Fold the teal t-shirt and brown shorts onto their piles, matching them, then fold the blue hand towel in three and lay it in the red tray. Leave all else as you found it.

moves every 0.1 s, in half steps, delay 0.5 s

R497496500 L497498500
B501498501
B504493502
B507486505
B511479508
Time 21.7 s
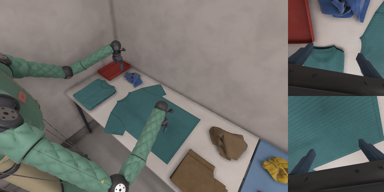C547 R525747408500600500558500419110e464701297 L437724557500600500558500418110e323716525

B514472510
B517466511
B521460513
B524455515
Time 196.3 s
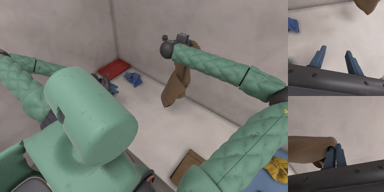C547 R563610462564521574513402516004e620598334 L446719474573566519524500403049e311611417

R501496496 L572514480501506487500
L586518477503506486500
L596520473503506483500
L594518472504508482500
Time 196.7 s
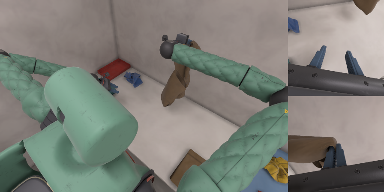C547 R563610462564521574513402516004e620598334 L446719474573566519524500403049e311611417

L597516469504508482500
L594516469503506483500
L597518469504506482500
L596518470504506482500e562588543
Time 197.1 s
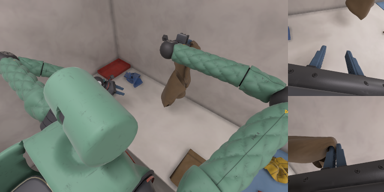C547 R563610462564521574513402516004e620598334 L459722470579559516520499402049e315622424

L594518469503508483500e566582541
L589516472504508484500e567578537
L572514472504506487500e556564529
L548506479503502491500e541542521
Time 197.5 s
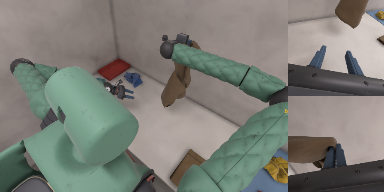C547 R563610462564521574513402516004e620598334 L479727466588547512514498401049e324638433

L524498487e526520514
L508496491e517512508
L501496493500500500500e511508505
L503496491
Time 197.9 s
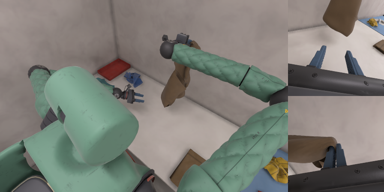C547 R563610462564521574513402516004e620598334 L499732461594534508508499400049e336655440

hold
hold
hold
hold
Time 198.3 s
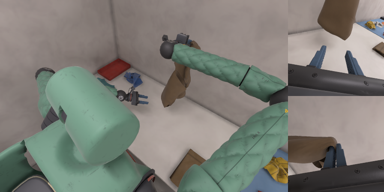C547 R563610462564521574513402516004e620598334 L505733459595531507507500400049e340660442

hold
hold
hold
hold
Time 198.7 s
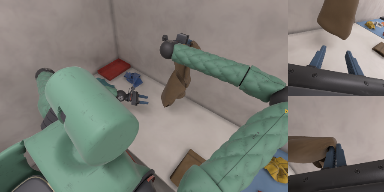C547 R563610462564521574513402516004e620598334 L505733459595531506507500400049e340660442

hold
hold
hold
hold
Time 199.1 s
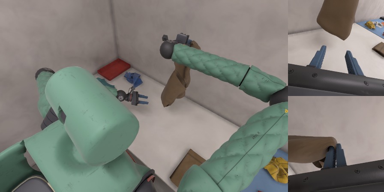C547 R563610462564521574513402516004e620598334 L505733459595531506507500400049e340660442

hold
R499494496 L505494489501496499500
L505494486501492496500
R499494496 L504494484500490497500
